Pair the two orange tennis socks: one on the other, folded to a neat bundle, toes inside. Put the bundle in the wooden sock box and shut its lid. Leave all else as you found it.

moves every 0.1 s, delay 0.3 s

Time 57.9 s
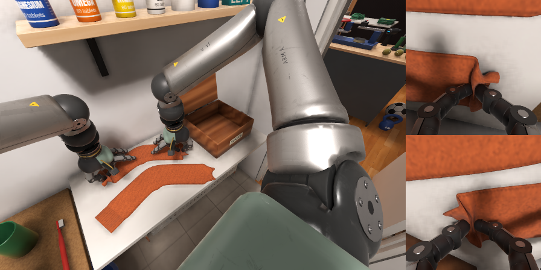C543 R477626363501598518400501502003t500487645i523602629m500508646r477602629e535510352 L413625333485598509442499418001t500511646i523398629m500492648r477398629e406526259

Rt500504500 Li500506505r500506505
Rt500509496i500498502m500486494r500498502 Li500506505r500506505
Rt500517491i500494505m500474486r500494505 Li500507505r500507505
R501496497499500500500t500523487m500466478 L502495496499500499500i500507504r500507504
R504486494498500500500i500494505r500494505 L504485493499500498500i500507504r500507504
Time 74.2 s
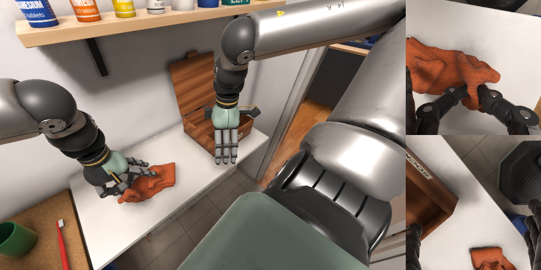C543 R515596345500600500508500400126t500424645i523575646m500574647r477574647e585504329 L444605313505600505427507433001t500511645i523415642m500492647r477414642e403511248

L527509522502513498500
L525519520502512498500
L521522517502510498500
L518519515502508498500
L514516511501507499500
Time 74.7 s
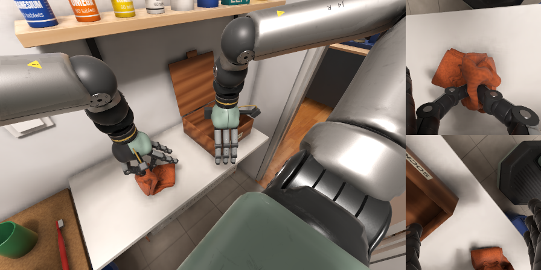C543 R515596345500600500508500400126t500424645i523575646m500574647r477574647e585503329 L459606326509600504413510451001t500511645i523415642m500492647r477414642e416513259

L512513508501505499500i500496497m500533479r500499499e513507510
L507506504501503499500t500487493m500523487r500495497
L501501500t500502498i500488492m500502496r500492494
Lt500513500i500482486m500487499r500490493
Lt500514501m500484500r500488490
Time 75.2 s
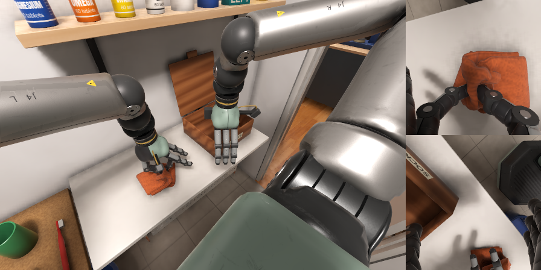C543 R515596345500600500508500400126t500424645i523575646m500574647r477574647e585503329 L466614332511599505408512462001t500511645i523415642m500492647r477413641e423518264

Lt500514501i500489491m500482501r500488490
R501499499 Lt500507501i500493494m500492501r500492493
Lt500502500i500496496m500498500r500496496
L500497499i500498498r500497497
L498489497r500496496
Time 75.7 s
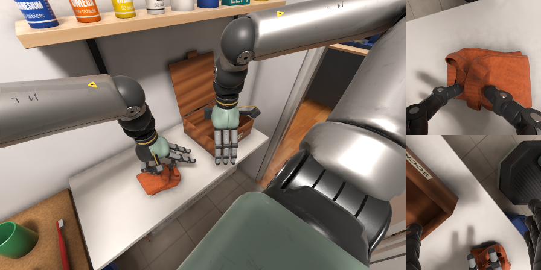C543 R515596345500600500508500400126t500424645i523575646m500574647r477574647e585504329 L466614332512599505408513462032t500525645i523399631m500476646r477400632e422518265

L494480493r500496496
L486473486
L479472479500500501500t500502500m500498500
L472479472500500502500t500506500m500495500
R498499498t500502500i500498500m500498500r500498500 L466488467499500502500t500509500m500491500
